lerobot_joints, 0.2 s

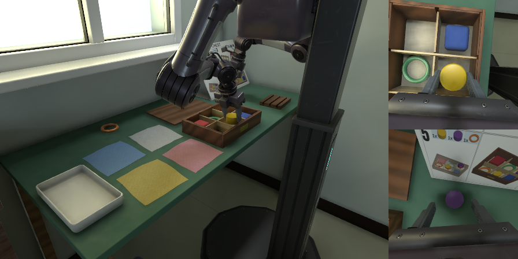R joints -9 27 24 99 -84 -54 59, 404 -393 102, 25 5 -97, 17 -99 0, 75. L joints 17 24 -71 108 -58 -54 40, 209 -66 65, -3 -34 -94, -100 7 0, 53. Torso joints 810. Base. Camera -225 786 482, 53 -72 -45, -81 -59 0
{"right_j1.pos": -8.9, "right_j2.pos": 27.1, "right_j3.pos": 23.7, "right_j4.pos": 98.7, "right_j5.pos": -83.7, "right_j6.pos": -54.3, "right_j7.pos": 58.6, "right_grip.pos": 68, "left_j1.pos": 17.0, "left_j2.pos": 24.0, "left_j3.pos": -71.4, "left_j4.pos": 108.0, "left_j5.pos": -58.3, "left_j6.pos": -54.3, "left_j7.pos": 39.8, "left_grip.pos": 48, "t1.pos": 809.9, "forward.pos": 0.0, "left.pos": 0.0, "turn_left.pos": 0.0}

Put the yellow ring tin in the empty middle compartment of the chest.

{"right_j1.pos": -8.9, "right_j2.pos": 27.1, "right_j3.pos": 23.7, "right_j4.pos": 98.6, "right_j5.pos": -83.7, "right_j6.pos": -54.3, "right_j7.pos": 58.5, "right_grip.pos": 68, "left_j1.pos": 17.0, "left_j2.pos": 24.6, "left_j3.pos": -73.2, "left_j4.pos": 106.0, "left_j5.pos": -53.2, "left_j6.pos": -53.0, "left_j7.pos": 35.8, "left_grip.pos": 43, "t1.pos": 809.9, "forward.pos": 0.2, "left.pos": 0.0, "turn_left.pos": 0.0}
